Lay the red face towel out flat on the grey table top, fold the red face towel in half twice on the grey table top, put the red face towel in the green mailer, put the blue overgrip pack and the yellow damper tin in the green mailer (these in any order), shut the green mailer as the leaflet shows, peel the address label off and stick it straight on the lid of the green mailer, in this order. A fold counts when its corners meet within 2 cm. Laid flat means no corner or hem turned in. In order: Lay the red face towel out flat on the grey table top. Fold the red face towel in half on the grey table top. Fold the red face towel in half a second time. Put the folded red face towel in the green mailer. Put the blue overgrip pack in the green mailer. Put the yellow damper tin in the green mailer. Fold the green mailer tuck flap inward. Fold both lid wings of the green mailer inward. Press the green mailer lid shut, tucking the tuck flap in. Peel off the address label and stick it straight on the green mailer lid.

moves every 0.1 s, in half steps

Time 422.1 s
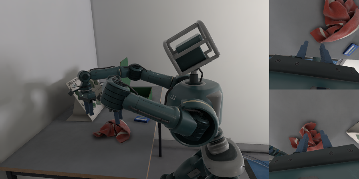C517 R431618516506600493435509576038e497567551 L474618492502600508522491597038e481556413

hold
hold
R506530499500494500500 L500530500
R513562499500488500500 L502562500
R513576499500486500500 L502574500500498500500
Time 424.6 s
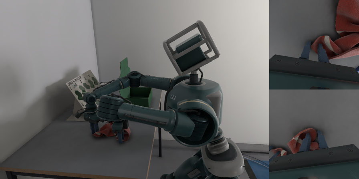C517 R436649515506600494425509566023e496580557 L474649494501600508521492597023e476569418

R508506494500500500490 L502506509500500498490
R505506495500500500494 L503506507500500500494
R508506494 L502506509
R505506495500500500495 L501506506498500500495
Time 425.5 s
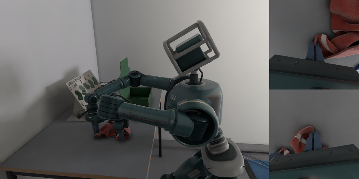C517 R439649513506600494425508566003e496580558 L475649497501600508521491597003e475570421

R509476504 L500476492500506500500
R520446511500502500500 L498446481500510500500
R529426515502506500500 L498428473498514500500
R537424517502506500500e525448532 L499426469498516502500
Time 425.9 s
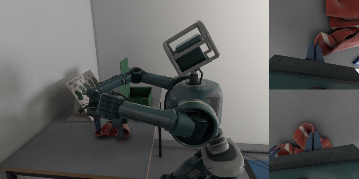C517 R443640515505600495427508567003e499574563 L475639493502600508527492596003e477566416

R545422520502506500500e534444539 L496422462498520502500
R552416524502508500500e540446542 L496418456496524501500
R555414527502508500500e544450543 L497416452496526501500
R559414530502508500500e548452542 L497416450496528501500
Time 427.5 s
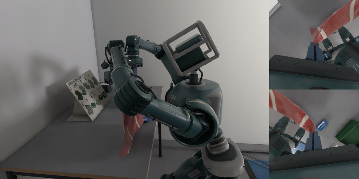C517 R498575534500600500443500582003e543544590 L483574453500600500582500557003e498548384

R581452494e542484505 L577452478
R573456494 L570456481
R546474496 L544474487
hold
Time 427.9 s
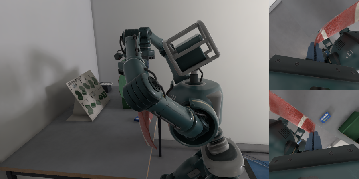C517 R513566533500600500443500582003e551542591 L497565448499600500582500557003e504544381

R498500500
hold
L500500500500502500500
hold
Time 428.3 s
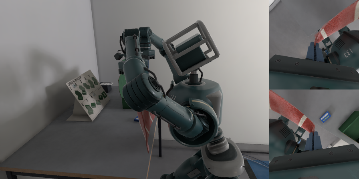C517 R513566533501600500443501582003e550542591 L497566448500600500582500557003e504544381

hold
hold
hold
hold
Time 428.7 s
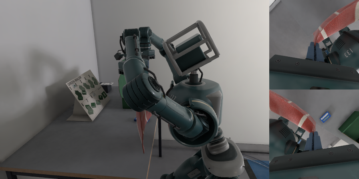C517 R513566533501600500443501582003e550542591 L497566448500600500583500556003e503544381

hold
R483534504500502502500 L485534503
R466568507 L466570507e484526490
R451584509 L451584509
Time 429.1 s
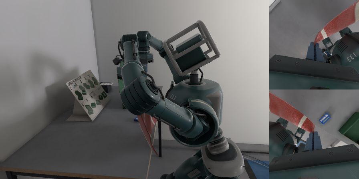C517 R511571533500600500444500583003e549545593 L495571449500600500583500556003e502547380

R446580510e477526511 L447580508
R438578511e474522506 L440578511
R429576513 L431578513
R425576514 L425578514
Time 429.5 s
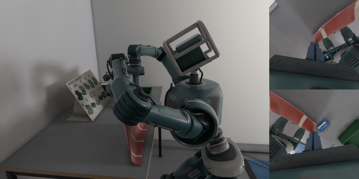C517 R496591536501600500444501583003e542550594 L481590452501600499583500556003e495554381

R423576513 L423576513
R421576513 L423576513e472530516
R421576515 L423576513
R423576515e456522484 L423576513
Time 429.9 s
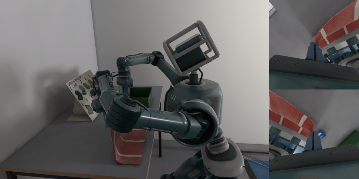C517 R482606539501600500443501582003e532557593 L466605454501600499583500556003e488562385

R423576513 L423576513
R426572512 L425572514502502500500
R427570514502502502500 L427570512
R429566515 L429566513
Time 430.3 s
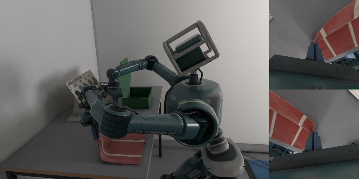C517 R464624542501600500444500583003e522563589 L448623458501600500583499556003e482570391

R431562513 L432564511e478526536
R432562511 L434562512
R434560512e458530468 L436558512
R440554511e462528469 L440554511
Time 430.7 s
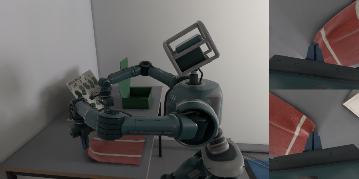C517 R451636545500600500444500583003e513570584 L435636460501600500583499556003e477577400

R446546510e465532472 L445548508
R453540510e471528473 L451538507
R459532509500500500512 L460530505500498502511
R473516510 L473516500
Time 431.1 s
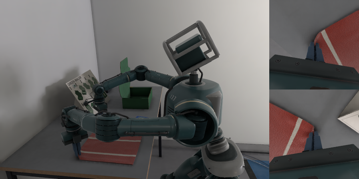C517 R439647547501600500444501583008e506576578 L423646462501600499583500556006e474583408

R488504509500500502519 L484506496502500502520
R493498511 L489500495
R493498511502500500514 L490498491500500500515
R491500510 L490500491
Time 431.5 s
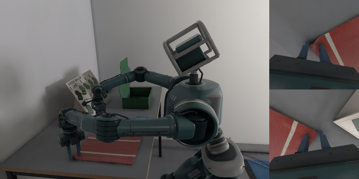C517 R437648550500600500444500583035e506578577 L420647460500600500583500556035e474584408

R494496509500498500500 L489496493500502500500
R497478505500494500500 L492476498500508500500
R498458500500486500500 L500456502500514500500
R499452494500474500500 L503452505500526500500
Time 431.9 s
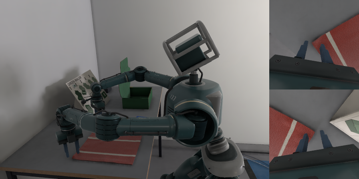C517 R436643551500600500439500580037e506576577 L419642460500600500586500551038e474582409

R500458492500464500500 L503460507500536500500
R500466492500456500500e501482496 L502466509500542500500e505480507
R500468490502452500500 L504470509500548500500
R500470490502450500500 L504470509500550500500
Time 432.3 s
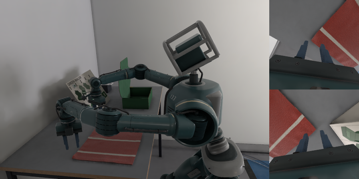C517 R436636549500600500420500561037e506573576 L419635461500600500596500527038e474578410

R500472490500450500500 L504472509500550500500
R500472492500450500500 L504470509500550500500
R500472490500454500500 L504472509500548500500
R501482494500470500500 L503482507500530500500
